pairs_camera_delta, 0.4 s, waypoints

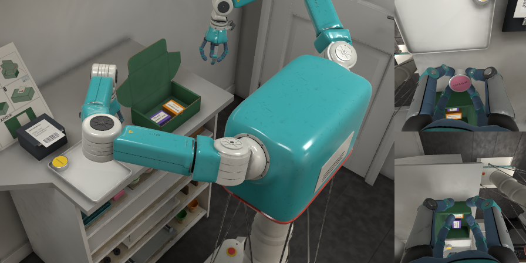R 56 -271 1704, -14 79 60, 6 61 -79, 34, tips 0 -24 123, 24 0 123, 0 24 123, -24 0 123. L -293 -21 1505, -10 67 74, -99 -3 -11, 32, tips 0 22 122, 22 0 122, 0 -24 122, -23 0 122. Base. Camera 1164, 3 -71 -70

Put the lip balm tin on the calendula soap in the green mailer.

R: position x=+0 y=+0 z=+0 grip=+1 thumb thumb_x=+0 thumb_y=-1 thumb_z=+0 index index_x=+0 index_y=+0 index_z=+0 middle middle_x=+0 middle_y=+1 middle_z=+0 ring ring_x=+0 ring_y=+0 ring_z=+0 | L: position x=+113 y=-63 z=+64 rotation rx=+0.0 ry=+0.1 rz=-0.1 grip=-15 thumb thumb_x=+0 thumb_y=-28 thumb_z=-19 index index_x=-37 index_y=+0 index_z=-27 middle middle_x=+0 middle_y=+39 middle_z=-28 ring ring_x=+38 ring_y=+0 ring_z=-29 | base forward=+0 left=+0 turn_left=+0.0
